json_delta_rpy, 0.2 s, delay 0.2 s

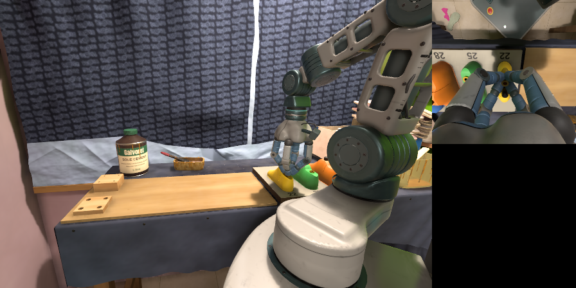R 163 -280 89, 0 0 -100, 100 -6 0, 5, tips 0 -9 156, 12 0 156, 0 15 156, -12 0 156. Base. Camera 55 339 324, 51 -82 -25, -85 -53 1

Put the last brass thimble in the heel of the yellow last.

{"arm": {"grip": 0.00}}
